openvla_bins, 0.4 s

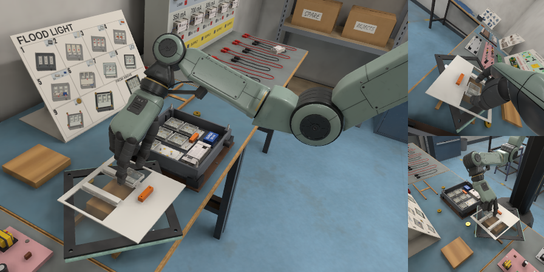R -153 63 748, -14 82 56, -53 42 -74, 16, tips 20 50 148, 28 117 149, 8 52 90, -13 48 80. Base. Camera 576, 13 -81 -57

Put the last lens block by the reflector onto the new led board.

127 135 133 128 128 128 34 128 128 128 128 128 128 128 128 128 128 128 128 128 128 128
